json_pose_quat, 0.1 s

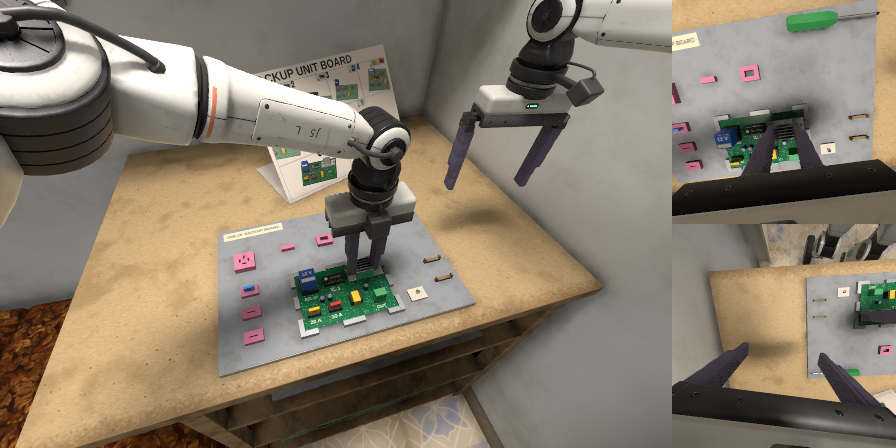R 569 -319 160, 0 0 -100, 0 100 0, 128. L 467 -78 54, 0 0 -100, 21 -98 0, 33. Base. Head -4 46. Camera 150 -6 495, 69 -5 -72, -7 -100 0
{"right": {"position": [0.569, -0.319, 0.160], "rotation": [0.000, 0.000, -1.000, 0.000], "gripper": 0.128}, "left": {"position": [0.467, -0.078, 0.054], "rotation": [0.001, -0.994, -0.107, -0.002], "gripper": 0.033}, "base": [0.000, 0.000, 0.000], "head": [-0.069, 0.804]}

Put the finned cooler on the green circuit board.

{"left": {"rotation": [0.002, -0.994, -0.107, 0.002], "gripper": 0.046}}
